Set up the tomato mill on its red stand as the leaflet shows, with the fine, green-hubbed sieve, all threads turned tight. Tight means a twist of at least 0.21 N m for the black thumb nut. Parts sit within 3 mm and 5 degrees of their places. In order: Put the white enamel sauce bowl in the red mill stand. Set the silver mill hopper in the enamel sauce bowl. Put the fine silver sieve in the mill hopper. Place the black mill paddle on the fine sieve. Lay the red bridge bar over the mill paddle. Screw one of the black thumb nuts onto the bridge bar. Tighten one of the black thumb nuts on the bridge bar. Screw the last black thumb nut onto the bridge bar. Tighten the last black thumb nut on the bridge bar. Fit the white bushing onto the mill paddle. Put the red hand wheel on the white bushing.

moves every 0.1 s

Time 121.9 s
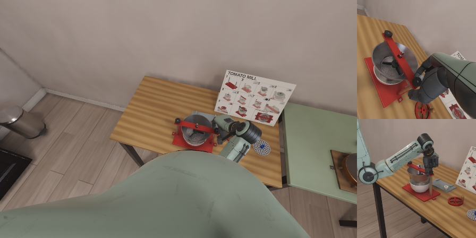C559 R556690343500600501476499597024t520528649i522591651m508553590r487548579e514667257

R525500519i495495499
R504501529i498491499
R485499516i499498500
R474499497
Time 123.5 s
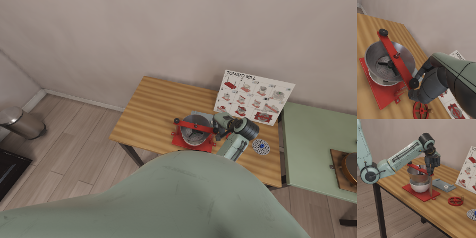C559 R553690347500600500478500597021t520528649i520583650m508553590r487548579e513667259

Ri500501500
hold
hold
hold
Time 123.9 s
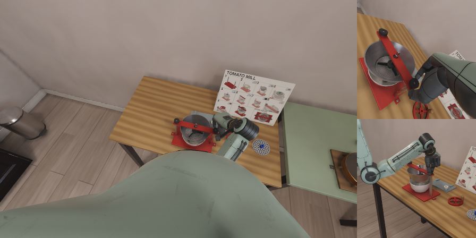C559 R552690346500600500478500597021t520528649i520584650m508553590r487548579e512667258

Rt499503500i500496500
Rt499505500i500495500
Rt500505500
Rt500505500i500495500
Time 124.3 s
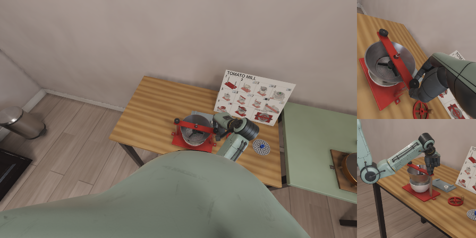C559 R552690346500600500478500597014t519533649i520580650m508553590r487548579e512667258

Rt500504500i500499500
Rt500503499i500496499
Rt501512496i502486496m500500497r500500498
Rt502521493i504477493m500499496r500500496
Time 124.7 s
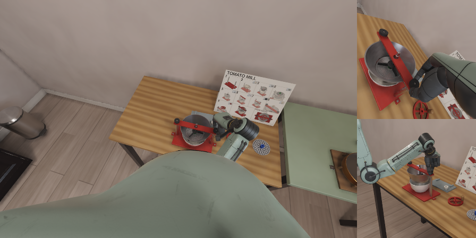C559 R552690346500600500478500597012t519535648i520578650m508553588r487548578e513667258

R500500500500508500500t502524492i504475491
R500499500500522500500m500500496r500500496
R499499500500532500500t503524493i504476492m500500496r500500497
R500499500500534500500t506524492m500500496r500500497
